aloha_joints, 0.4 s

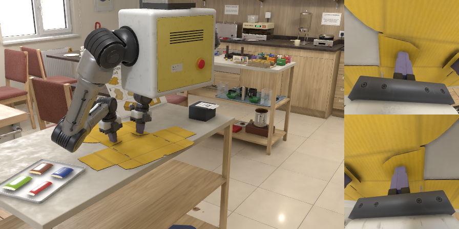R joints 69 39 -118 107 61 -50 79, 391 -164 21, 0 15 -99, 1 -99 -15, 0. L joints 26 13 -60 97 33 -91 -119, 391 -6 21, 1 -14 -99, 1 -99 14, 0. Torso joints 752. Base. Camera -936 857 665, 69 -65 -32, -68 -73 0
[0.449, 0.235, -1.041, 1.690, 0.572, -1.584, -2.069, 0.00, 1.212, 0.683, -2.059, 1.861, 1.059, -0.867, 1.377, 0.00, 0.752, 0.000, 0.000, 0.000]

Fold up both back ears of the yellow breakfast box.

[0.463, 0.230, -1.021, 1.749, 0.582, -1.667, -2.049, 0.00, 1.269, 0.695, -2.069, 1.922, 1.078, -0.908, 1.405, 0.01, 0.752, 0.000, 0.000, 0.000]
